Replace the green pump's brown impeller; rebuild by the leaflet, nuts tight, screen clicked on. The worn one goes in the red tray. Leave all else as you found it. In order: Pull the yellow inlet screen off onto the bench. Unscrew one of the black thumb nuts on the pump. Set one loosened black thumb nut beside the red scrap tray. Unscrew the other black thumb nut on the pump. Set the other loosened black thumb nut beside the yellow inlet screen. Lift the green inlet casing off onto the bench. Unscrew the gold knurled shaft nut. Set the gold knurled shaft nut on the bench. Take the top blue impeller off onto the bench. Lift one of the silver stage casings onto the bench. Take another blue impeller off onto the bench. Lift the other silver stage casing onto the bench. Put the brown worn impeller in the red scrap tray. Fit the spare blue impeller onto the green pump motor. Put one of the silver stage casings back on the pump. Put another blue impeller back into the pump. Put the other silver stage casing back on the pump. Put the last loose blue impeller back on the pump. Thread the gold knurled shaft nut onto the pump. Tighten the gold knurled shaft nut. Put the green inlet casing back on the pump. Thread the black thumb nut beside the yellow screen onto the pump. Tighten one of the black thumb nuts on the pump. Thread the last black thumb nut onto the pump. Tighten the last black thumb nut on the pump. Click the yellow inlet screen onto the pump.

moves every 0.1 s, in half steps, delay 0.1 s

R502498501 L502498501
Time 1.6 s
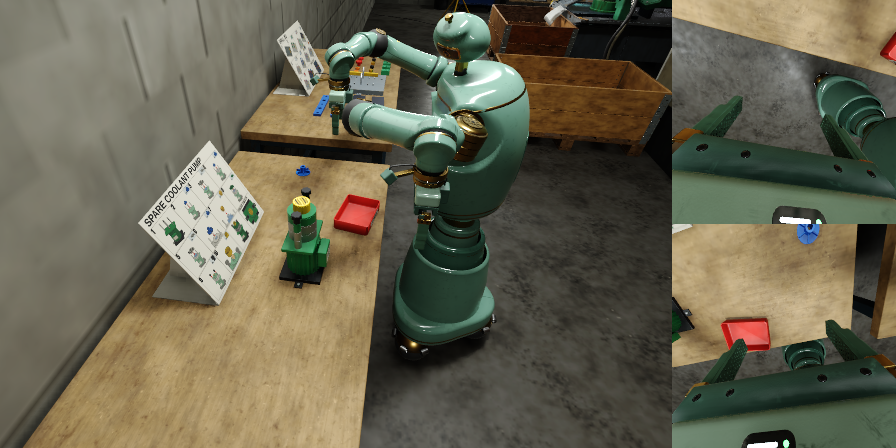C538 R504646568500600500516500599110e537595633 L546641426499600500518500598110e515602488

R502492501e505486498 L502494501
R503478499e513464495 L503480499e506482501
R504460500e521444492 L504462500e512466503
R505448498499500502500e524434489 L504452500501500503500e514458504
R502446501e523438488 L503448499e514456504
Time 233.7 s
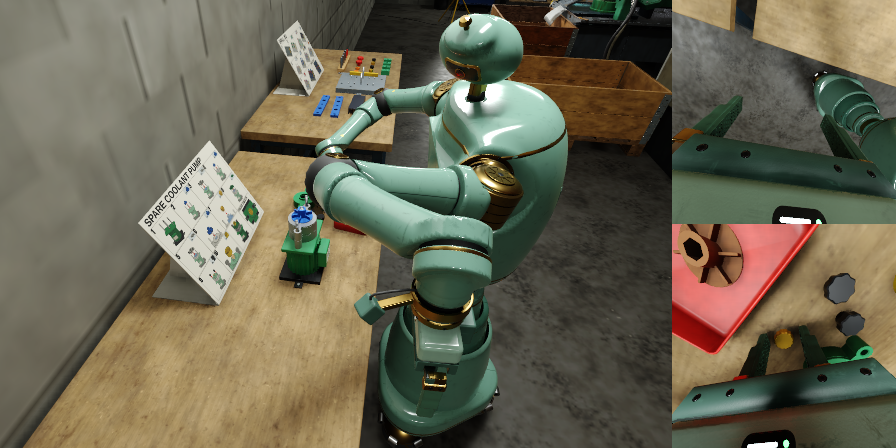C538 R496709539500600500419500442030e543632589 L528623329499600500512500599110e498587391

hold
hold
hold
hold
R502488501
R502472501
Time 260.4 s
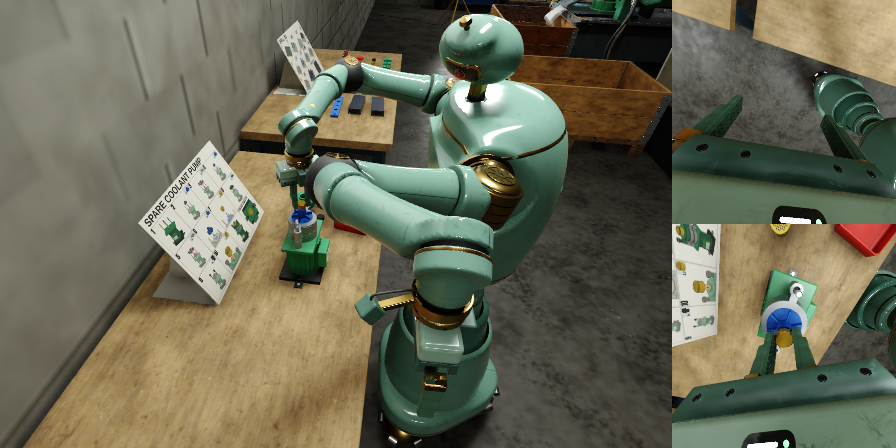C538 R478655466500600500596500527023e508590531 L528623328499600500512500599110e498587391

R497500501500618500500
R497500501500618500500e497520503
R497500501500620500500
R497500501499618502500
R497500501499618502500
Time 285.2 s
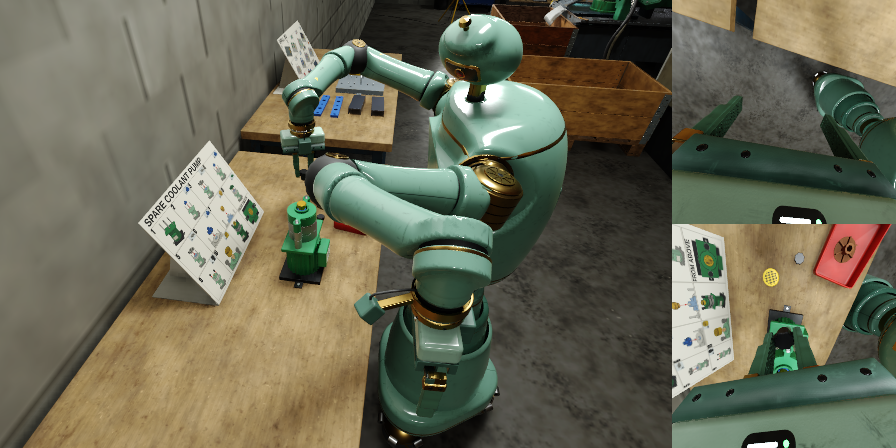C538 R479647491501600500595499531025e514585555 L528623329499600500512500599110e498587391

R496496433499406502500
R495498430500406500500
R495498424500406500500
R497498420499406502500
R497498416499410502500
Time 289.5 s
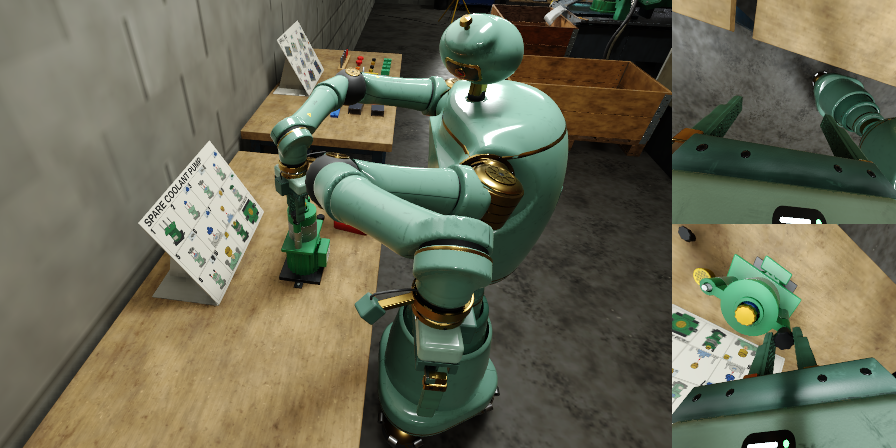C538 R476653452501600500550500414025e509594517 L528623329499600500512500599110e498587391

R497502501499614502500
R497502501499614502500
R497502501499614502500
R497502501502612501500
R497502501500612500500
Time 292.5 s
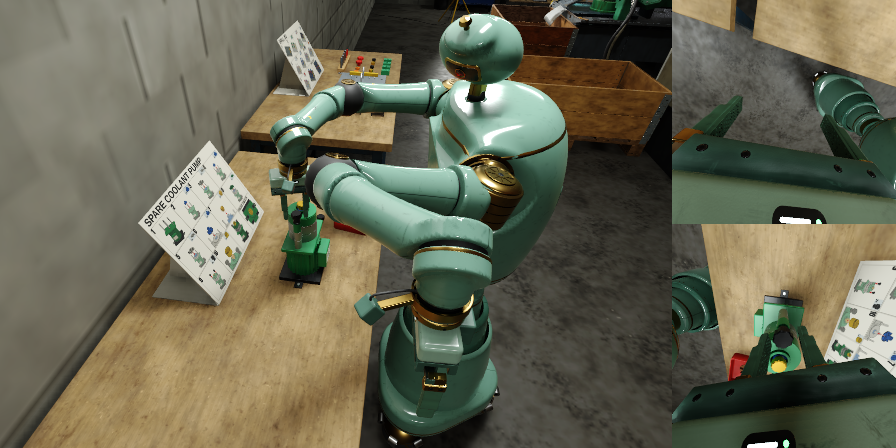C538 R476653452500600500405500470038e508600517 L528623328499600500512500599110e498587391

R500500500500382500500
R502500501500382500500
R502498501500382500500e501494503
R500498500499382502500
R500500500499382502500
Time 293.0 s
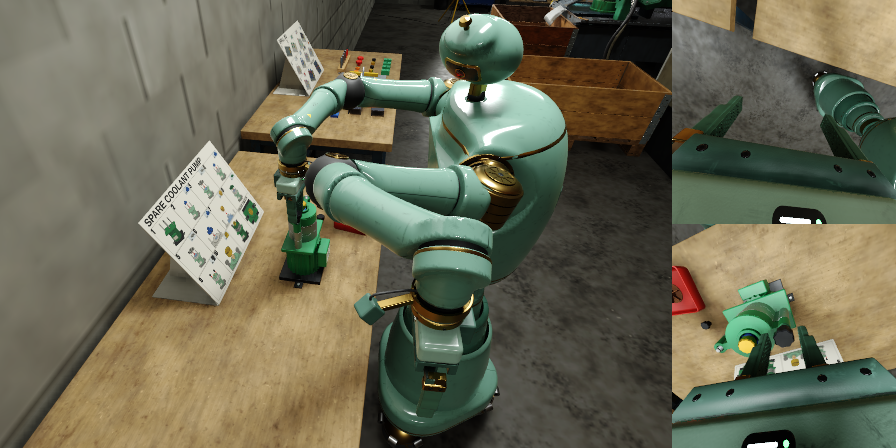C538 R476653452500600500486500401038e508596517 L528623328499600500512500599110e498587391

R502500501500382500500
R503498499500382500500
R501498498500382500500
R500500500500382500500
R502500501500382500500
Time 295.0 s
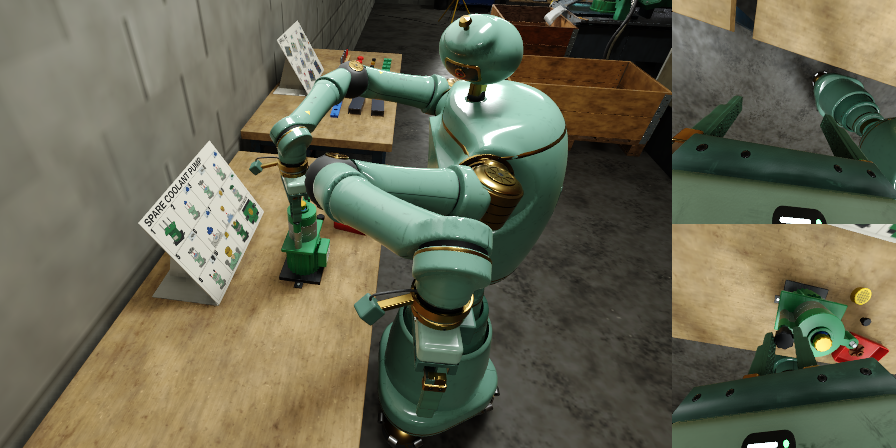C538 R476653452501600500473500596026e510588515 L527623328499600500512500599110e498587391

R502500501500586500500
R502500501500606500500
R500500500500614500500
R501500498500618500500
R501500498500618500500
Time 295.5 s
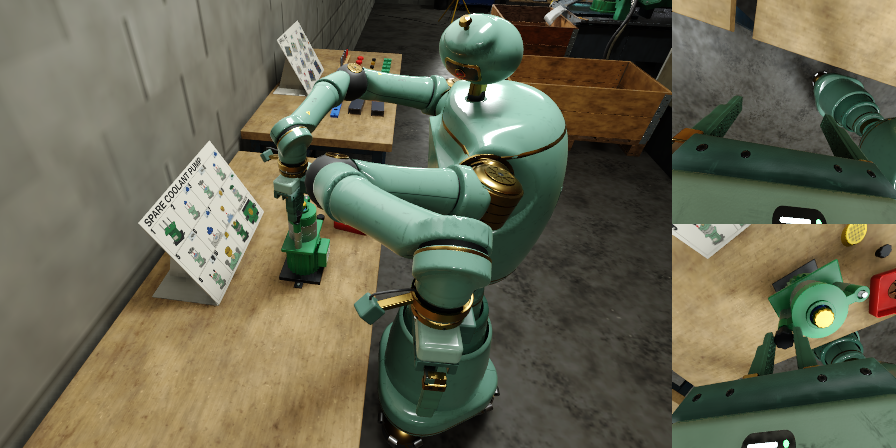C538 R476653452500600500541500591026e509590516 L527623329499600500512500599110e498587391

R501500498500618500500
R501500498500618500500
R499500497500618500500
R499500497498618499500
R499500497497618501500e495516502
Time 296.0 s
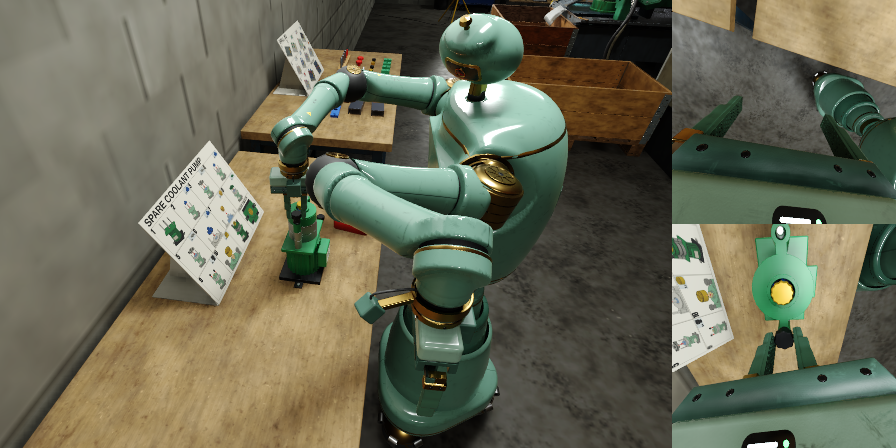C538 R476653452500600500600500492026e509591516 L528623329499600500512500599110e498587391

R497500497499618502500
R497500497499618502500
R497500497499618502500
R496500498499618502500
R496500498499620502500
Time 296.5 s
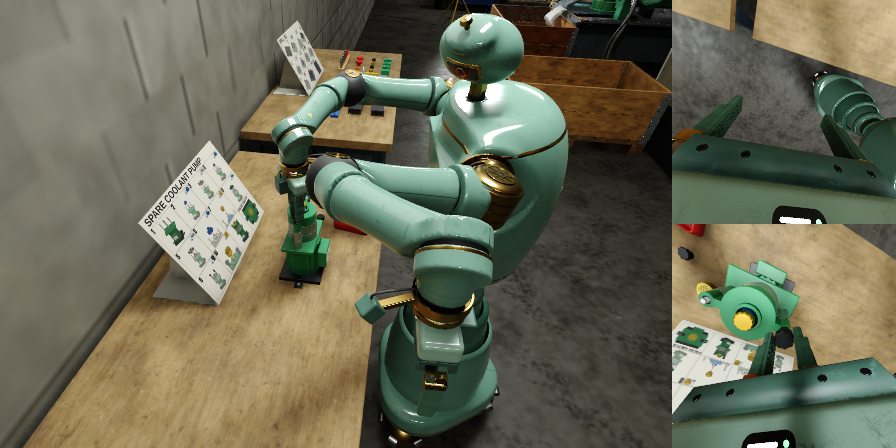C538 R476653452500600501536500407026e508594516 L528623329499600500512500599110e498587391

R496500498499618502500
R496500498499618502500e497522501
R496502498499618502500
R496502500499618502500
R496502500499620502500
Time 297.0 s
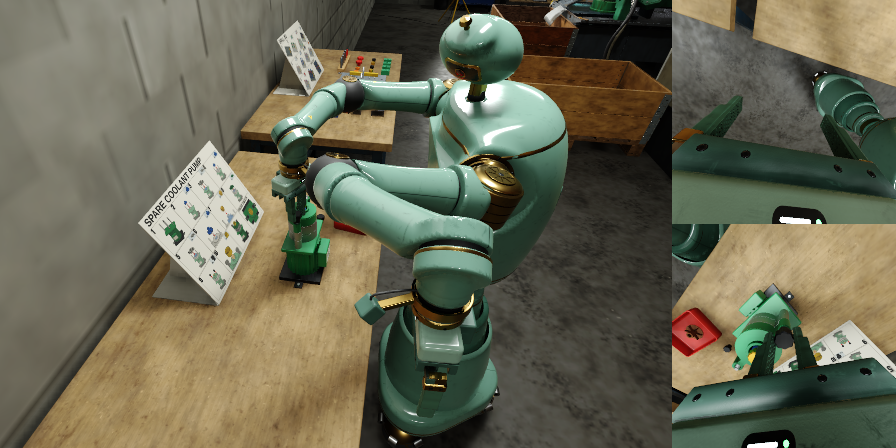C538 R476653452500600500432501427026e508598517 L528623329499600500512500599110e498587391

R497502501499620502500
R497502501499618502500
R497502501500618500500
R499502502500618500500
R500502500499606502500
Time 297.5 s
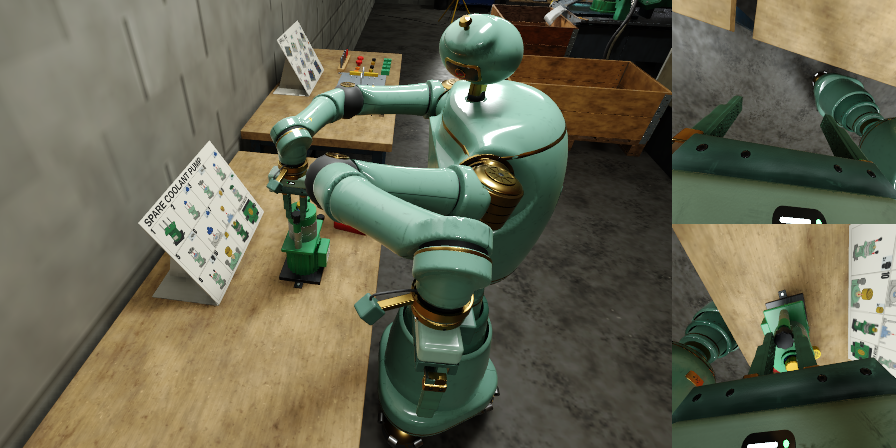C538 R476653451501600500405501530026e508603516 L528623328499600500512500599110e498587391

R500502500500582500500e501522498
R500502500500552500500
hold
R500502500500504500500
hold
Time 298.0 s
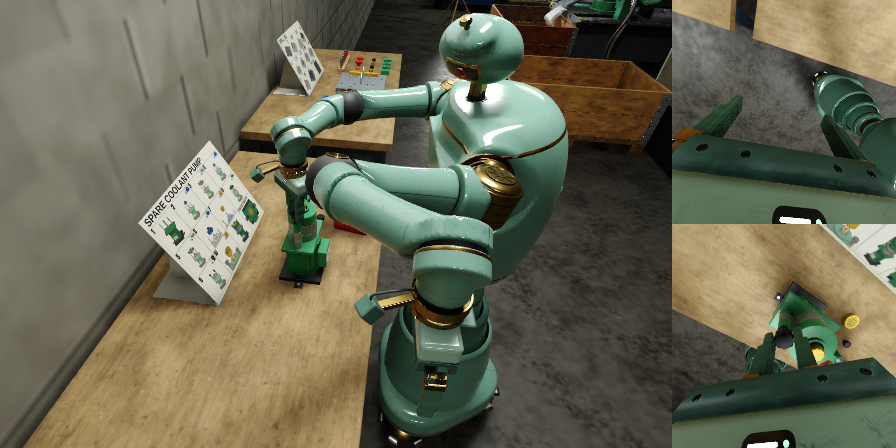C538 R476653452501600500442500581026e508606516 L528623329499600500512500599110e498587391

hold
R502502501500500500513
hold
R500500500
hold
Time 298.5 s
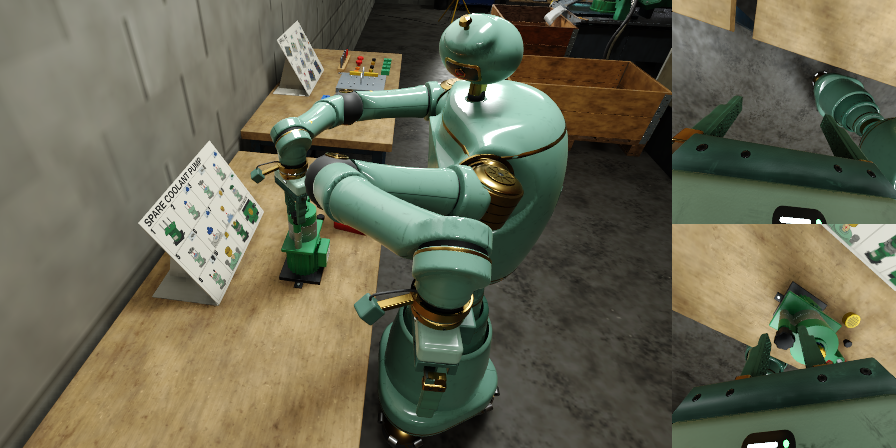C538 R476654452501600500442501582039e508607516 L527623328499600500512500599110e498587391

R500498500499480502500
R502498501499444502500
R502498501502414501500
R500498500502394501500
R500498500500386500500
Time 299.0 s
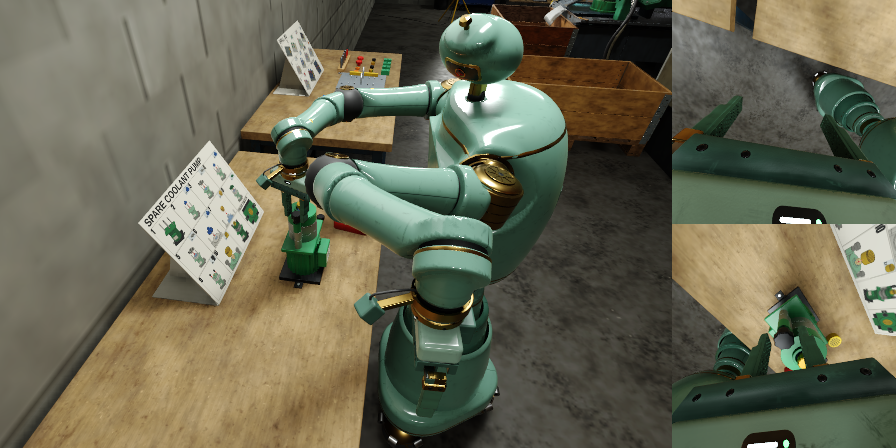C538 R476653452500600500411500546039e508605516 L527623329499600500512500599110e498587391

R501498503500382500500
R501498503500382500500
R502500501500382500500e499490497
R501498498500382500500
R500498500500382500500
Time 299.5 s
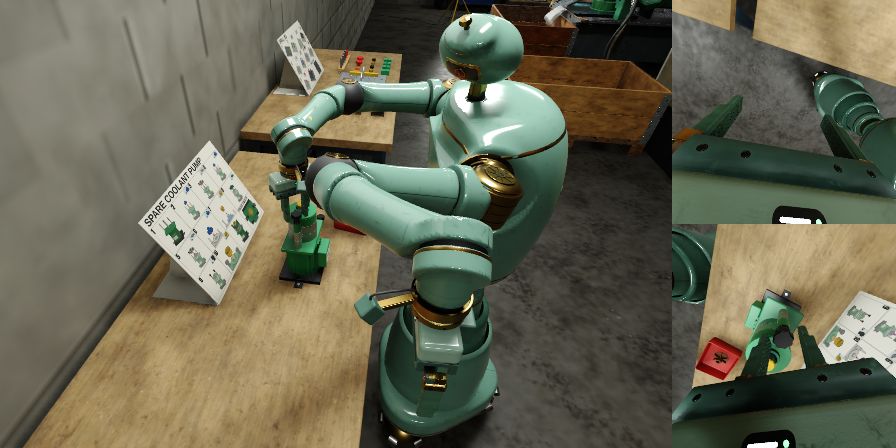C538 R476653452500600500420500440039e508600517 L528623328499600500512500599110e498587391

R500498500500382500500
R502500501500382500500
R502500501500382500500
R500498500499382502500
R500498500499382502500
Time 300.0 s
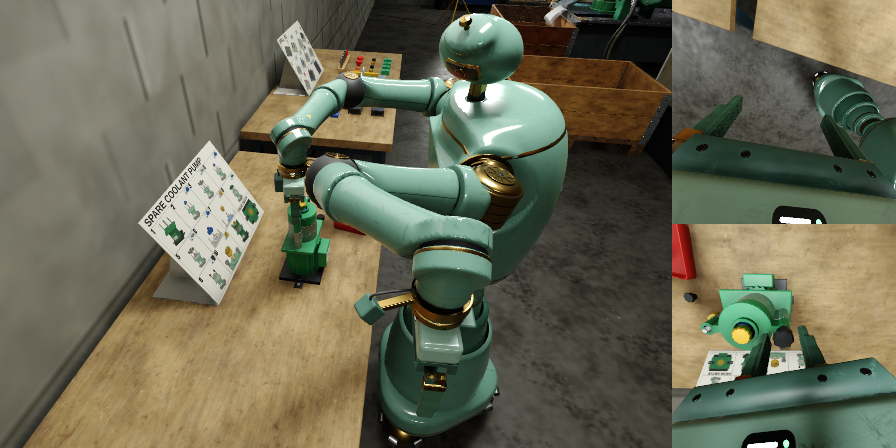C538 R476653452500600500519500402039e508595517 L527623328499600500512500599110e498587391

R502498501500382500500
R502498501500382500500
R502498501500382500500
R500498500502382501500e503496499
R500500500500382500500
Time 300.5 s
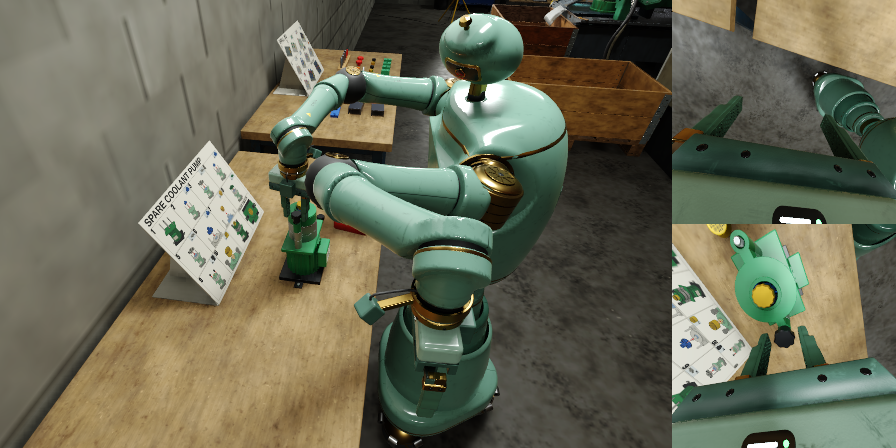C538 R476653452500600500597500475039e509592516 L528623328499600500512500599110e498587391

R502500501500382500500
R501498503500382500500
R502498501500382500500
R500500500500382500500
R500498500500382500500
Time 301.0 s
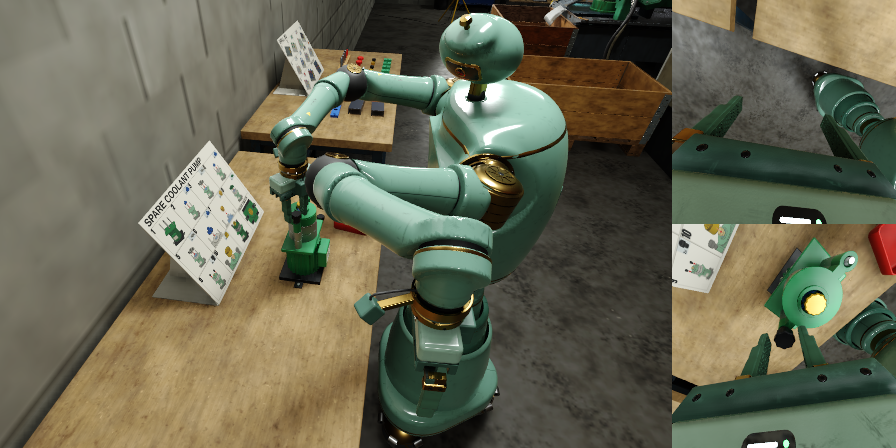C538 R476653452500600500565500576039e509590516 L528623328499600500512500599110e498587391

R500498500500382500500
R502500501500396500500
R502500501502420501500
R502498501502448501461
R500498500500478500500
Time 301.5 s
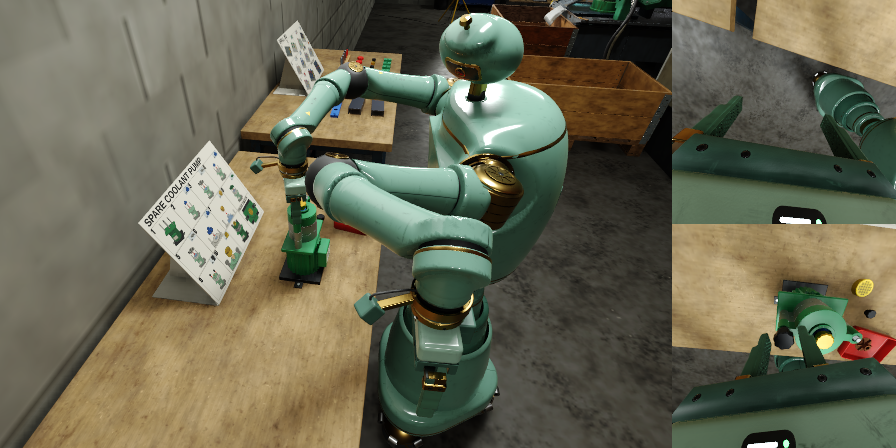C538 R476653452500600500478500598039e510588515 L527623329499600500512500599110e498587391

hold
hold
R500500500500520500500
R500500500500554500500
R500500500498586499500
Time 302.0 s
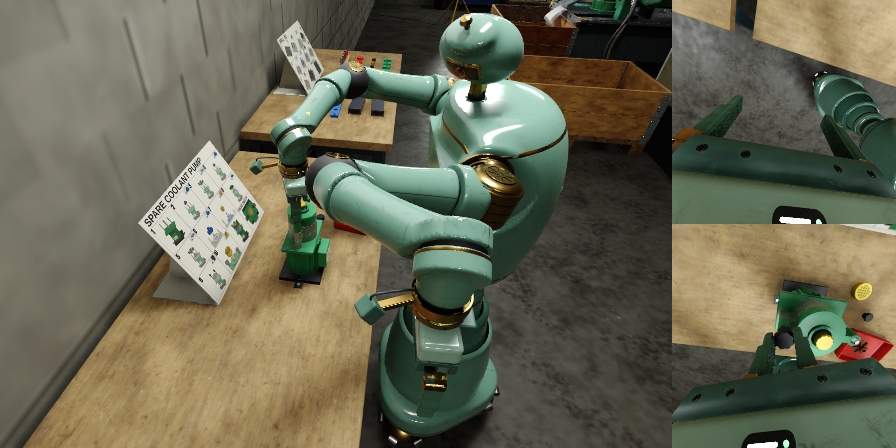C538 R476653452500600501484500599026e510588515 L528623328499600500512500599110e498587391

R500500500497606501500e496510509
R500500500499614502500
R500500500497618501500
R501500498497618501500
R499500497499618502500
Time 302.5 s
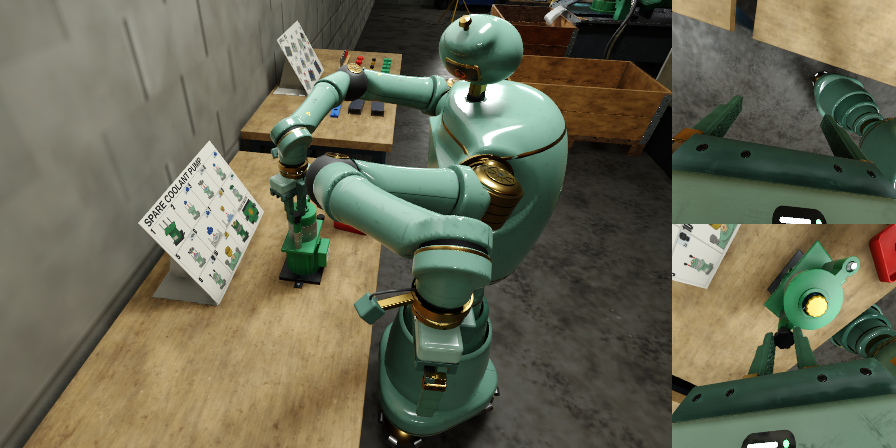C538 R476653452500600500577499564026e509590516 L528623329499600500512500599110e498587391

R499500497499618502500
R499500497499618502500e498514506
R499500497499618502500
R496500498499618502500
R496500498499618502500
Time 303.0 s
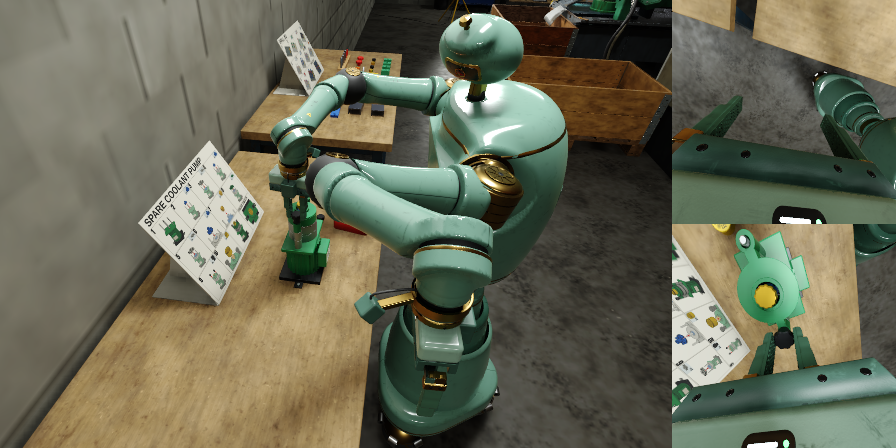C538 R476653452501600500591499459026e509592516 L528623329499600500512500599110e498587391

R496500498499618502500
R496500498499618502500
R496500498499618502500
R496500498499618502500e497516501
R496500498499618502500
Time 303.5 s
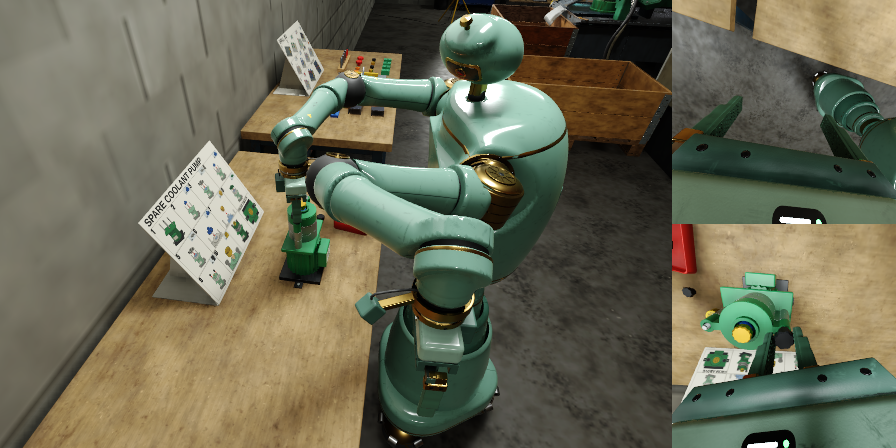C538 R476653452501600500503500400026e508595517 L528623329499600500512500599110e498587391

R496500500499618502500
R496500500500618500500
R496500500500620500500
R496500500502620501500e499522497
R496500500500618500500
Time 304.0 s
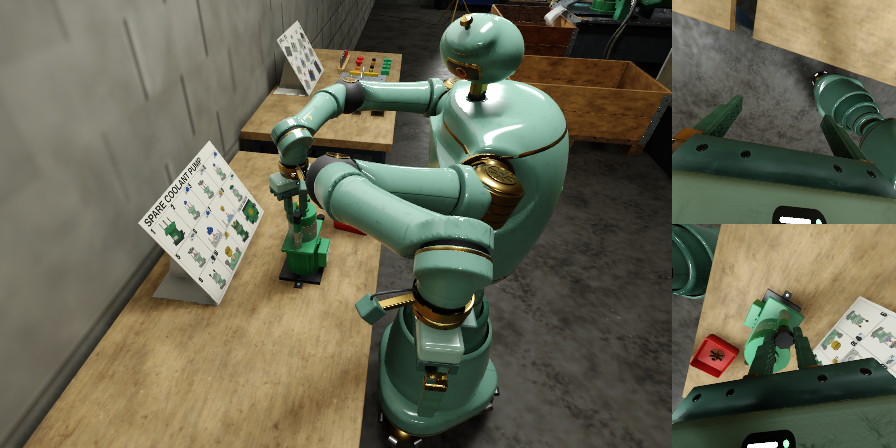C538 R476653452500600500411500454026e508599517 L528623328499600500512500599110e498587391

R496500500500618500500
R496500500500618500500
R497500501500618500500
R497500501500606500500
R497500501500582500500
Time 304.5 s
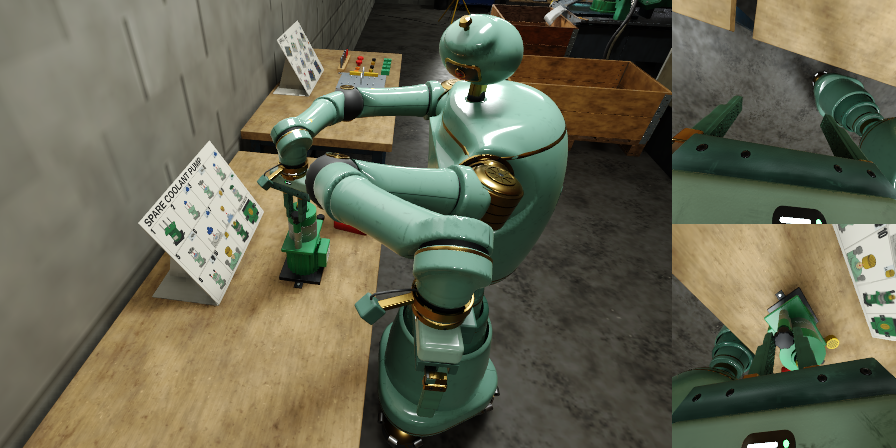C538 R476653452500600500419500559026e508604516 L528623328499600500512500599110e498587391

R498500499500550500500
R498500499500522500500
hold
hold
R498500499500498500513
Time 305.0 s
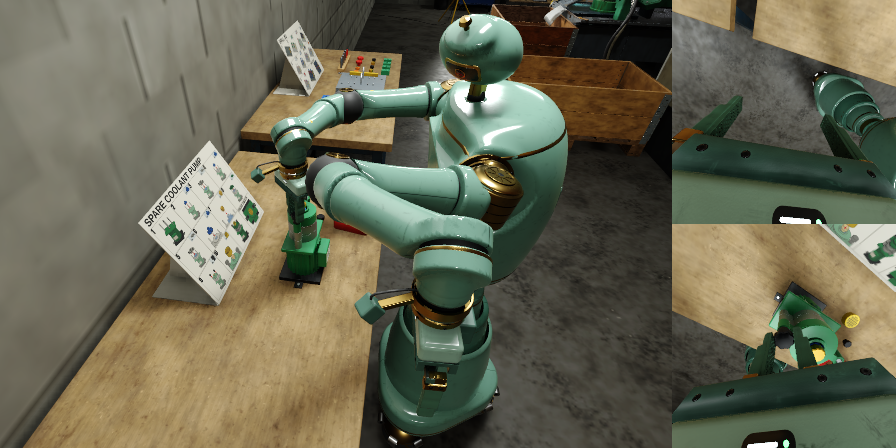C538 R476653452500600500442500582026e508606516 L528623329499600500512500599110e498587391

hold
hold
R502500501
R502500501500494500500
R502500501500464500500
